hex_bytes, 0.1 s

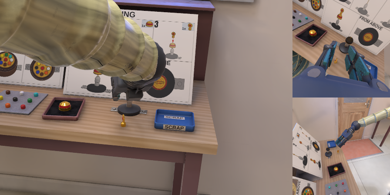R -39 314 766, -18 58 79, 97 -1 23, 36. Camera 425, 2 40 92, 100 -5 0

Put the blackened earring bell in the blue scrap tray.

85C8167FE8026D98038DB
